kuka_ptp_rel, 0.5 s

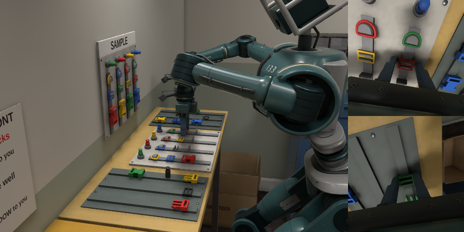R joints 106 62 -118 92 -82 77 -153, 478 -376 16, 0 0 -100, 1 -100 0, 33. L joints 102 -9 -109 77 -73 73 -99, 413 -119 18, 0 -1 -100, 0 -100 1, 44. Torso joints 282. Base. Camera 170 1119 503, 21 -92 -32, -98 -22 -1

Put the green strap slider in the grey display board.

R: PTP_REL {A1 2.58, A2 0.26, A3 1.50, A4 0.52, A5 1.02, A6 3.74, A7 0.28}
R: GRIP(21.4)
L: PTP_REL {A1 2.31, A2 0.80, A3 2.14, A4 0.41, A5 1.56, A6 2.40, A7 -0.34}
L: GRIP(45.0)
